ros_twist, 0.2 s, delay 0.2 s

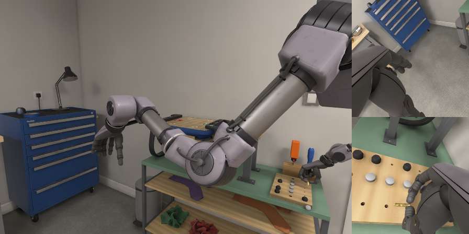R 188 -465 756, -4 20 -98, 99 -11 -6, 0, tips 16 35 108, 22 55 109, 5 44 67, -12 41 60, -27 39 54. L 592 424 994, 0 0 -100, -100 0 0, 96, tips 15 12 123, 26 -105 124, 5 -106 125, -16 -106 122, -40 -102 103. Base. Camera -58 693 1263, 74 -65 -17, -66 -76 2

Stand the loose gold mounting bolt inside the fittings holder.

right_twist: {linear: {x: 0.009, y: 0.036, z: 0.029}, angular: {x: -0.48, y: -0.05, z: 0.07}}
right_gripper: {position: 0.000}
right_thumb: {thumb_x: 0.000, thumb_y: 0.000, thumb_z: 0.000}
right_index: {index_x: 0.000, index_y: 0.000, index_z: 0.000}
right_middle: {middle_x: 0.000, middle_y: 0.000, middle_z: 0.000}
right_ring: {ring_x: 0.000, ring_y: 0.000, ring_z: 0.000}
right_little: {little_x: 0.000, little_y: 0.000, little_z: 0.000}
left_twist: {linear: {x: 0.000, y: 0.000, z: 0.000}, angular: {x: 0.00, y: 0.00, z: 0.00}}
left_gripper: {position: 0.096}
left_thumb: {thumb_x: 0.000, thumb_y: 0.000, thumb_z: 0.000}
left_index: {index_x: 0.000, index_y: 0.000, index_z: 0.000}
left_middle: {middle_x: 0.000, middle_y: 0.000, middle_z: 0.000}
left_ring: {ring_x: 0.000, ring_y: 0.000, ring_z: 0.000}
left_little: {little_x: 0.000, little_y: 0.000, little_z: 0.000}
cmd_vel: {linear: {x: 0.000, y: 0.000}, angular: {z: 0.00}}
